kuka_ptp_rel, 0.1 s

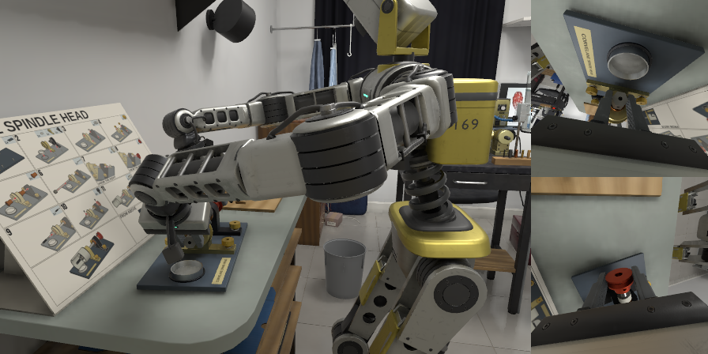R joints 79 1 -82 54 -88 103 141, 464 6 924, -34 -2 -94, -94 -5 34, 42. L joints 78 64 -92 93 -56 59 107, 453 221 924, 3 -66 -75, 100 4 0, 25. Torso joints 424. Base. Camera 216 874 1229, 13 -96 -26, -99 -13 -2

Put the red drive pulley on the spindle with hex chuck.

R: PTP_REL {A1 0.04, A2 -0.45, A3 -0.02, A4 -0.43, A5 0.00, A6 -0.03, A7 0.02}
R: GRIP(32.2)
L: GRIP(15.2)
